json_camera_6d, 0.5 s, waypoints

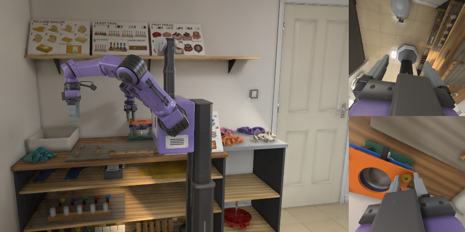R -346 31 2096, 0 98 18, -72 12 -69, 37. L -447 5 1178, 0 98 17, -18 -17 97, 94. Base. Camera 1417, 0 -98 -17
{"right": {"position": [-0.346, 0.031, 2.096], "rotation": [0.697, 0.125, -0.706, -0.717, 0.123, -0.686], "gripper": 0.037}, "left": {"position": [-0.447, 0.005, 1.178], "rotation": [-0.983, 0.035, -0.181, -0.185, -0.170, 0.968], "gripper": 0.094}, "base": [0.000, 0.000, 0.000]}

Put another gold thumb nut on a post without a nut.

{"right": {"position": [-0.371, 0.048, 1.999], "rotation": [0.856, 0.088, -0.510, -0.517, 0.147, -0.843], "gripper": 0.042}, "left": {"position": [-0.448, 0.004, 1.177], "rotation": [-0.983, 0.035, -0.181, -0.185, -0.171, 0.968], "gripper": 0.094}, "base": [0.000, 0.000, -0.001]}
